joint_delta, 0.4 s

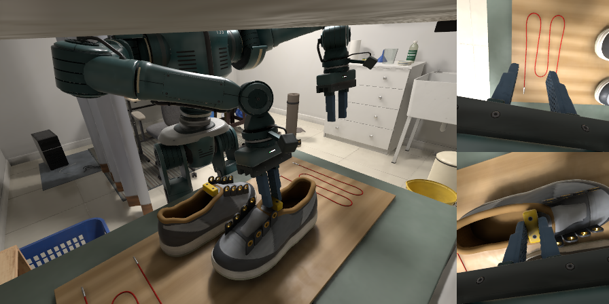R joints 90 25 -103 88 -102 69 -120, 540 -82 139, 24 4 -97, 12 -99 -1, 18. L joints 117 56 -121 116 -89 70 -122, 446 246 226, 20 -1 -98, 0 -100 1, 40. Torso joints 492. Base. Camera 832 -354 447, -77 46 -45, 53 85 -6

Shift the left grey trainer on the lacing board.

R499492502474494512567482 L500500500501499500501500 B500500500
